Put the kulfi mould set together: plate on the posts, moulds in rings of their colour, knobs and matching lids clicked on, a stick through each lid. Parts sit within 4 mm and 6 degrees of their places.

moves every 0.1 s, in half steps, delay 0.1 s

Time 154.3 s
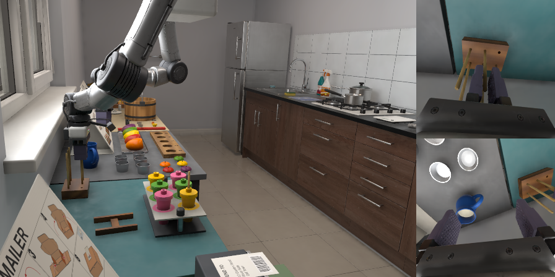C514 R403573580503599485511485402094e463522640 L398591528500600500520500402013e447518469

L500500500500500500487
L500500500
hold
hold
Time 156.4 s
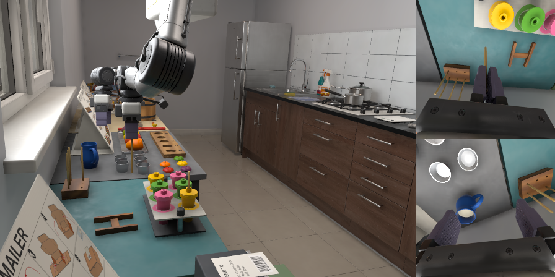C514 R403573580503599485511485402094e463522640 L449566510500600500520500402005e484506435

L604478463
L604480463
L604484463e562442459
L599492462e555442463
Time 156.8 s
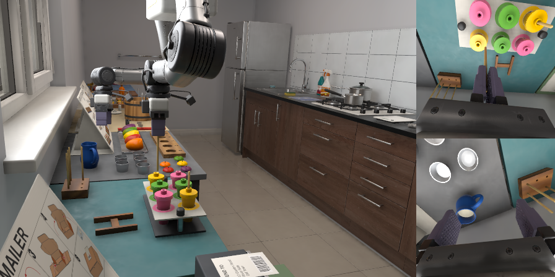C514 R403573580503599485511485402094e463522640 L470562503500600500520500402005e498496426

L581508470e542456474
L555522480
L525518492
L510508497
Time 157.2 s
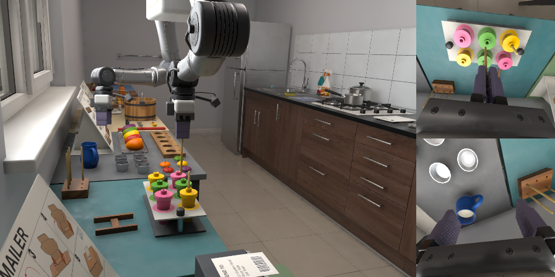C514 R403573580503599485511485402094e463522640 L485564497500600500520500402005e505489423

hold
hold
L498504501
L498510501
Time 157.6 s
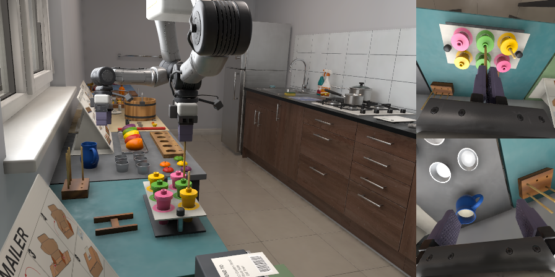C514 R403573580503599485511485402094e463522640 L486564497500600500520500402005e505489423

L500526500
L500544500
L500574500
L500594500
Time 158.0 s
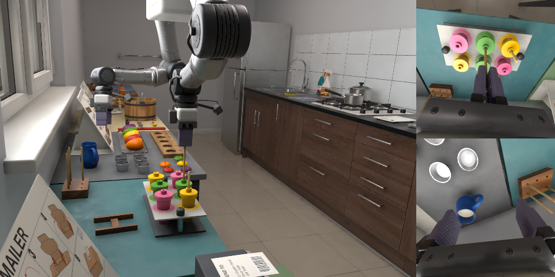C514 R403573580503599485511485402094e463522640 L486571497500600500520500402005e505493425

L500592500e488536527
L500576500500500500514e486530523
L500544500
L500516500
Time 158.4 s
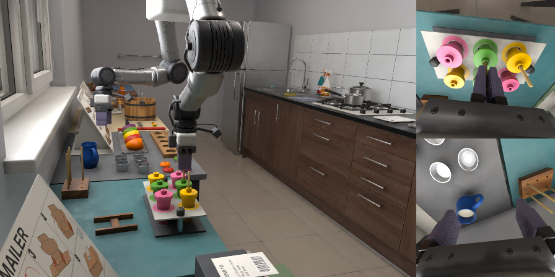C514 R403573580503599485511485402094e463522640 L486589497500600500520500402005e502499430

hold
hold
hold
hold
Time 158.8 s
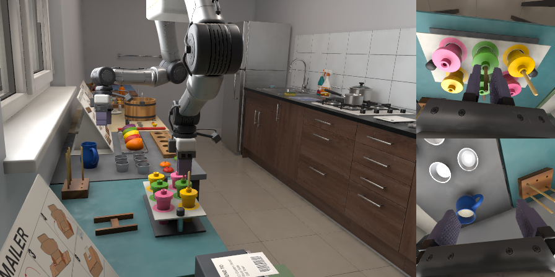C514 R403573580503599485511485402094e463522640 L486590497500600500520500402019e502499430

hold
L500476500
L496450501
L483426507
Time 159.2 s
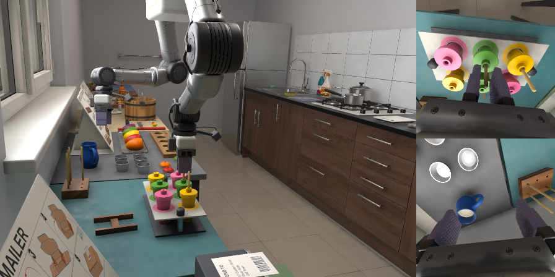C514 R403573580503599485511485402094e463522640 L485585497500600500520500402019e503497429

L463418516
L438432528
L418454539e450530516
L405480545
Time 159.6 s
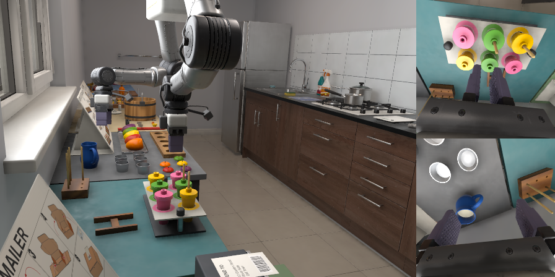C514 R403573580503599485511485402094e463522640 L474571502500600500520500402019e498498429

L401496546
L401506544
L401508544
L401510544e427540548
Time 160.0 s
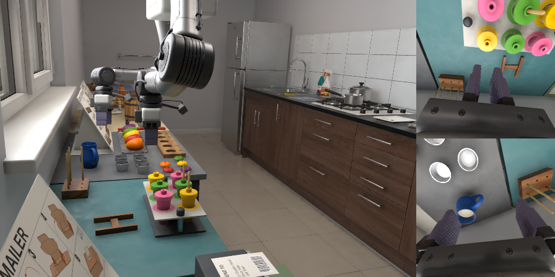C514 R403573580503599485511485402094e463522640 L454571511500600500520500402019e485508438

L403510544e425534549
L401508544e426530551
L401508544e429526554
L401508546e429520554
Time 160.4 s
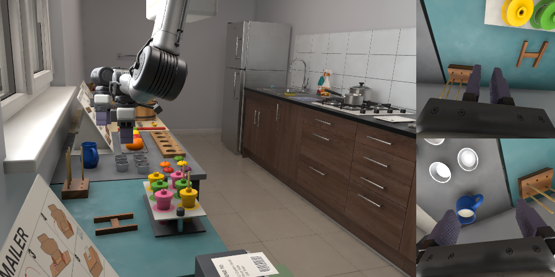C514 R403573580503599485511485402094e463522640 L433573520500600500520500402019e470515448

L403508546e430516556
L401508544e430512558
L403510544e431508560
L403512544e432502562
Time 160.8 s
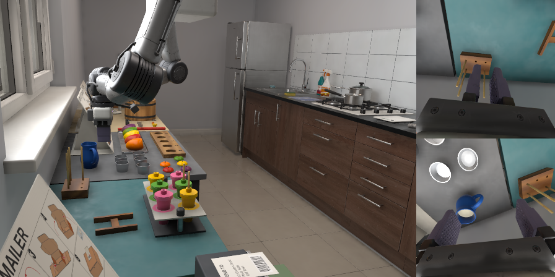C514 R403573580503599485511485402094e463522640 L413575529500600500520500402019e455517460

L407514542e436498562
L423518535e450498554
L445522524e465498541
L472516511
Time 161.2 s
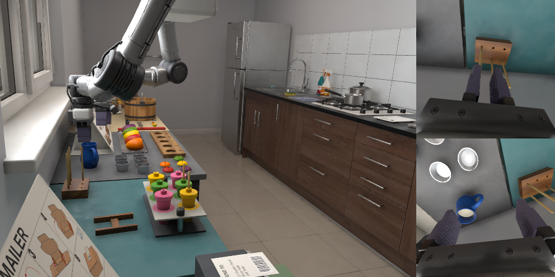C514 R403573580503599485511485402094e463522640 L397579536500600500520500402019e444517471

hold
hold
hold
L500526500
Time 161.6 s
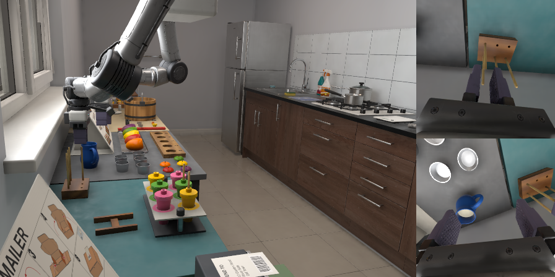C514 R403573580503599485511485402094e463522640 L395580537500600500520500402019e443517472

L501552502500500500494
L503560501
L501546502
L499526498
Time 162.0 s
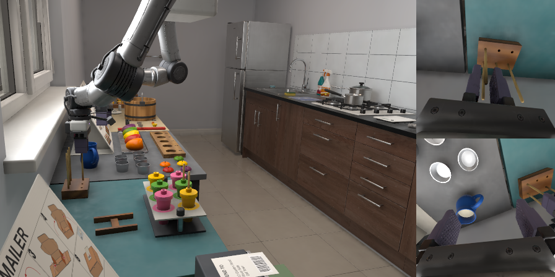C514 R403573580503599485511485402094e463522640 L396590537500600500520500402015e444519476

hold
hold
L500500500500500500487
hold
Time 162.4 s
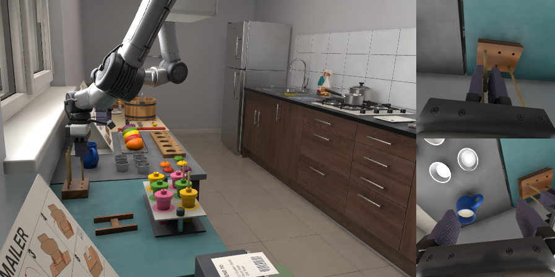C514 R403573580503599485511485402094e463522640 L396591537500600500520500402006e444519477

hold
L500500500
L500498500
L500486500
L500472500
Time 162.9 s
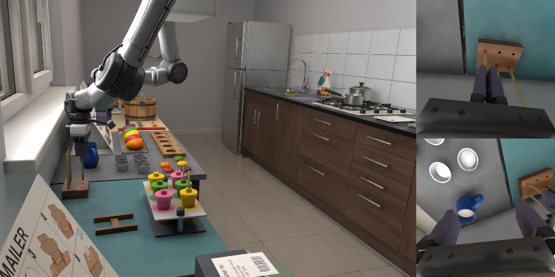C514 R403573580503599485511485402094e463522640 L396590537500600500520500402005e444519476

L500456500
L504446494e496490474
L528446476e513492450
L556454453e536494430
